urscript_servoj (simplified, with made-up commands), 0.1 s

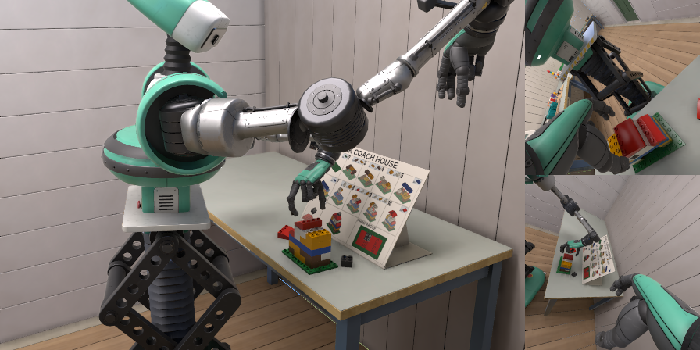R joints 99 43 -47 56 101 -111 -50, 525 -308 1286, 0 1 -100, 27 96 1, 77, tips 15 1 124, 24 93 125, 6 92 125, -10 40 66, -22 39 59. L joints 53 37 -58 96 98 -104 -114, 367 105 919, 4 -17 -98, 97 25 0, 76, tips 15 -1 124, 23 -92 126, 7 -93 125, -10 -40 66, -22 -39 59. Torso joints 316. Base. Camera -20 -1161 1426, 19 94 -30, 98 -20 -1
right: servoj([1.7234, 0.7581, -0.8154, 0.9780, 1.7576, -1.9373, -0.8783])
right: rq_move(51)
right: set_thumb([0.015, 0.001, 0.124])
right: set_index([0.024, 0.093, 0.125])
right: set_middle([0.006, 0.092, 0.125])
right: set_ring([-0.010, 0.040, 0.066])
right: set_little([-0.022, 0.039, 0.059])
left: servoj([0.9221, 0.6480, -1.0165, 1.6769, 1.7018, -1.8190, -1.9827])
left: rq_move(52)
left: set_thumb([0.015, -0.001, 0.124])
left: set_index([0.023, -0.092, 0.126])
left: set_middle([0.007, -0.093, 0.125])
left: set_ring([-0.010, -0.040, 0.066])
left: set_little([-0.022, -0.039, 0.059])
set_torso([0.316])
set_base([0.000, 0.000, 0.0000])

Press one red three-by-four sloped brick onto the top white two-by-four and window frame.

right: servoj([1.7230, 0.7580, -0.8157, 0.9766, 1.7573, -1.9370, -0.8797])
right: set_index([0.024, 0.094, 0.125])
right: set_little([-0.021, 0.040, 0.059])
left: servoj([0.9603, 0.6411, -1.0698, 1.6567, 1.7100, -1.8171, -1.9640])
left: rq_move(81)
left: set_thumb([0.015, -0.009, 0.124])
left: set_index([0.023, -0.085, 0.126])
left: set_middle([0.006, -0.085, 0.125])
left: set_little([-0.021, -0.040, 0.059])
set_base([0.000, 0.000, -0.0003])
